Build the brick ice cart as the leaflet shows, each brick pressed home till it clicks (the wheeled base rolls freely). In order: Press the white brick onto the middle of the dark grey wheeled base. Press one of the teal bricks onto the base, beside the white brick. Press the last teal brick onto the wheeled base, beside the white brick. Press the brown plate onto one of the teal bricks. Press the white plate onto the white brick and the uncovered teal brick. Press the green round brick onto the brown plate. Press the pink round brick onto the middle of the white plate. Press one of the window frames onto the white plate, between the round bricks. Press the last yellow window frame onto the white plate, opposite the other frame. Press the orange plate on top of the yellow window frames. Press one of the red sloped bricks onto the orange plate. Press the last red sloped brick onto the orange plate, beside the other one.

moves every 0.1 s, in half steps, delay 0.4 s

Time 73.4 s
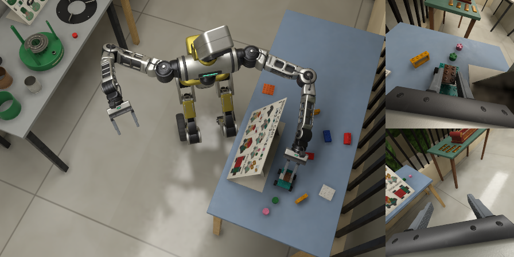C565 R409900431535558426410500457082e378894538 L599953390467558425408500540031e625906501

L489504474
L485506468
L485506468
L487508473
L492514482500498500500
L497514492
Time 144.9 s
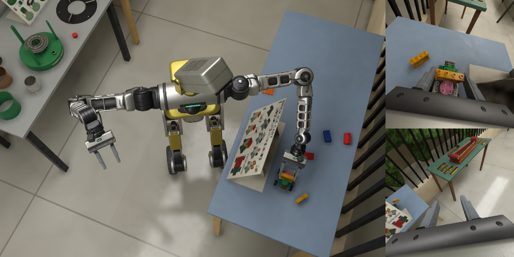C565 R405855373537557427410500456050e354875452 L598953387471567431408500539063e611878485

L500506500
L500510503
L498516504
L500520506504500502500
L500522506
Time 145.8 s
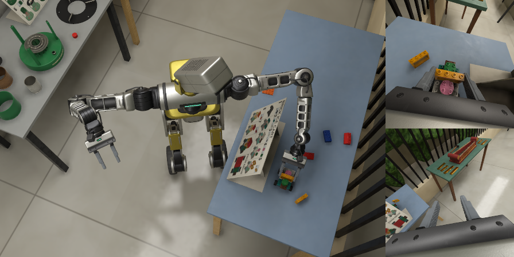C565 R404855373537557427410500456050e354875452 L598954387471567431408500539063e611878485

L499506501503500500500
L500502500
L500500500
L500500500500500500500
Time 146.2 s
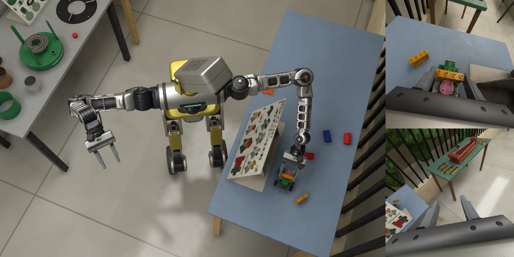C565 R404855373537557427410501456050e354875452 L598954387471567431408500539063e611878485

hold
hold
L499500499500502500521
hold
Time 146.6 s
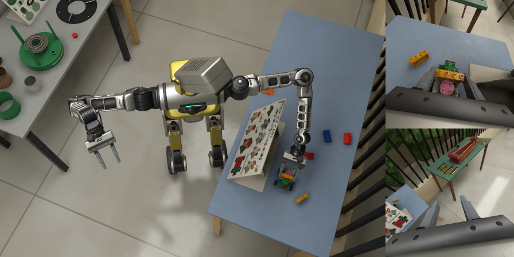C565 R405855373537557427410500456050e354875452 L598954387472567432408500539063e611878485

hold
hold
L501496501
L501482504
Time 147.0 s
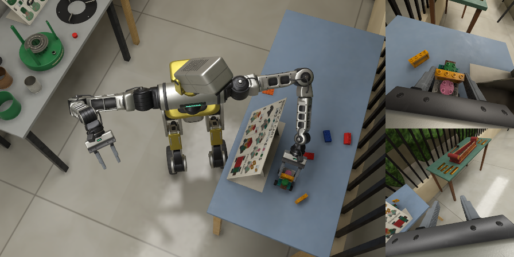C565 R405855373537557427410500456050e354875452 L597954387471567432408501539084e611878485

L505464509
L515448510503496500500
L531438509507494499500
L554438504513490496500
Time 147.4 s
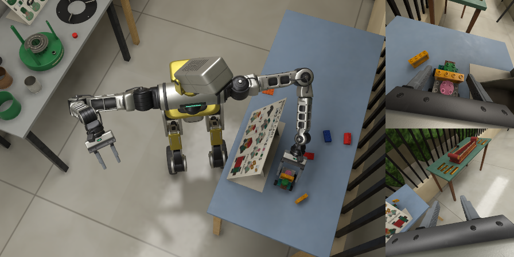C565 R405855373537557427410500456050e354875452 L598953387471567432408500539084e611877486

L575442500516486493500
L588450499520484492500
L592456498521482493500
L592458495523482495500
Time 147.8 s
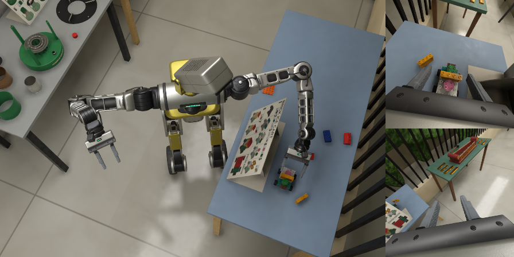C565 R405855373537557427410500456050e354875452 L604940389475571434406500535084e610875492

L591458496523482495500
L588460496523480495500
L581468492521478496500
L556486483520474498500
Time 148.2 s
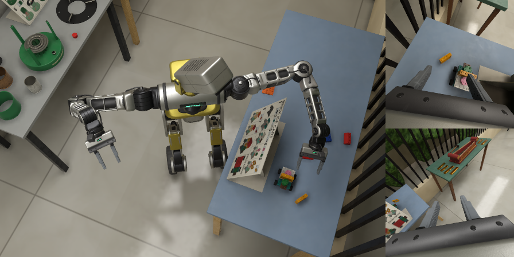C565 R405855373537557427410500456050e354875452 L623930389486581443403500523084e611874488

L525508477517470498500
L489532469513468499500
L464550465510468499500
L446560461507468499500
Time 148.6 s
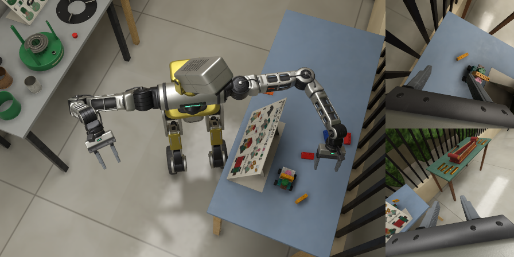C565 R405855373537557427410500456050e354875452 L639924387496589455400499507084e613875478

L439564459506466500500
L437566460504466502500
L439566462504466502500e497508448
L440566463506466503500
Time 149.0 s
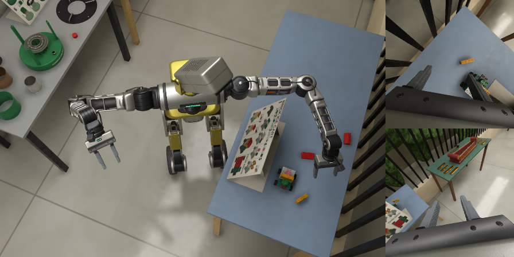C565 R405855373537557427410500456050e354875452 L634933380506593463401500484084e613876470

L444564465504468504500
L458562476504476504500
L475552485503484503500
L489540494501490501500
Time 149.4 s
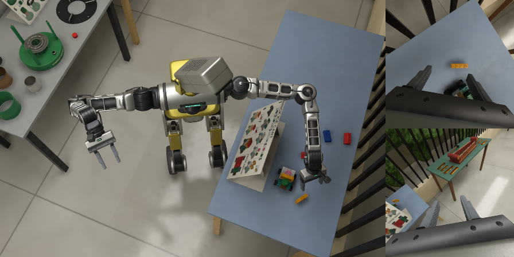C565 R405855373537557427410500456050e354875452 L621947371514594469408500460084e612878459

L496532498503494500500
L500518500
L500506500500500500500
hold
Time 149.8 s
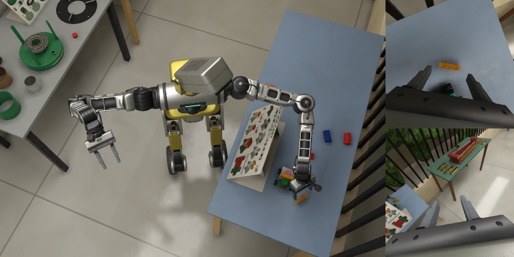C565 R405855373537557427410500456050e354875452 L614958368516595473415499448084e610882450

hold
L504510493
L510522488
L512528486
